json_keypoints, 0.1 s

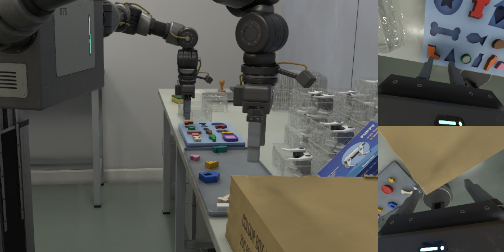R 581 -206 204, 0 0 -100, 0 -100 0, 110. L 243 710 64, 0 0 -100, 31 -95 0, 37. Camera 656 -1138 452, -21 95 -22, 98 22 2
{"right": {"points": [581.4, -206.2, 324.2, 581.5, -141.2, 204.2, 581.4, -271.2, 204.2]}, "left": {"points": [242.7, 709.9, 183.8, 251.5, 682.6, 63.8, 234.0, 736.8, 63.7]}}

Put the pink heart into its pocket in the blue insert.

{"right": {"points": [581.9, -206.4, 323.9, 582.0, -141.4, 203.9, 581.7, -271.4, 203.9]}, "left": {"points": [259.2, 656.3, 184.7, 267.1, 628.9, 64.7, 251.4, 683.6, 64.7]}}
